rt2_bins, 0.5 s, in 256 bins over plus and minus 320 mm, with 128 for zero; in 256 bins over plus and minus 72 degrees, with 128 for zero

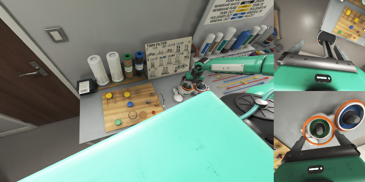R 381 -605 94, -1 0 -100, -52 -85 1, 108. L 403 297 549, 0 0 -100, 0 -100 0, 110. Base. Head -25 57. Camera 117 -32 750, 49 -24 -84, -43 -90 0

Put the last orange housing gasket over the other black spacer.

0 128 126 122 128 128 128 23 128 128 128 128 128 128 0 128 128 128 128 128
